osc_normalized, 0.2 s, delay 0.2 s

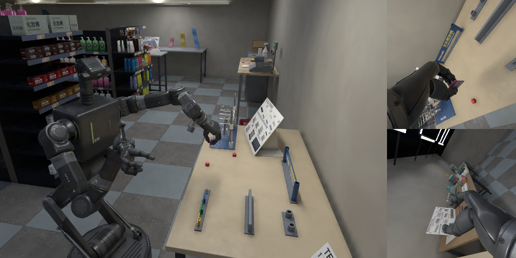R 524 -243 349, 100 -3 5, -3 -100 -3, 54, tips 15 12 124, 24 81 125, 7 81 125, -10 40 66, -21 40 60. L 580 234 237, -17 39 -91, -96 -27 7, 6, tips 16 -35 124, 24 -57 125, 6 -56 125, -10 -42 56, -22 -42 51. Base. Camera 1026 -887 827, -40 82 -40, 90 44 1

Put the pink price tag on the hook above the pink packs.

[0.000, 0.003, 0.001, 0.000, 0.000, 0.000, -0.13, 0.000, 0.000, 0.000, 0.000, 0.000, 0.000, 0.000, 0.000, 0.000, 0.000, 0.000, 0.000, 0.000, 0.000, 0.000, -0.090, 0.308, 0.098, -0.020, 0.015, -0.003, 1.00, 0.000, 0.000, 0.000, 0.000, 0.000, 0.000, 0.000, 0.000, 0.000, 0.000, 0.000, 0.000, 0.000, 0.000, 0.000, 0.000, 0.000, 0.000]
